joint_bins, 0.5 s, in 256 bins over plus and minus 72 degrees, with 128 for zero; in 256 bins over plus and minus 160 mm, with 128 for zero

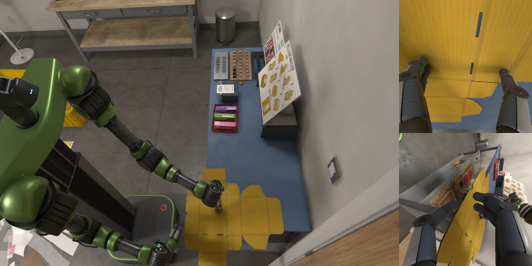R joints 17 -17 105 -157 88 90, 388 -140 825, 28 85 -45, 15 43 89, 28, tips 0 -23 145, 12 22 147, -12 22 147. L joints -29 27 61 -40 -101 -62, 588 33 820, 12 2 -99, 1 100 2, 126, tips 0 74 146, 12 -75 146, -12 -75 146. Torso joints 667. Base. Camera 620 -424 2155, -10 54 -83, 100 4 -9

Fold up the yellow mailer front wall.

118 134 119 128 122 136 56 128 128 128 128 128 128 128 128 128 128 129 123 128 131 130 255 128 128 128 128 128 128 128 128 128 128 128 128 128
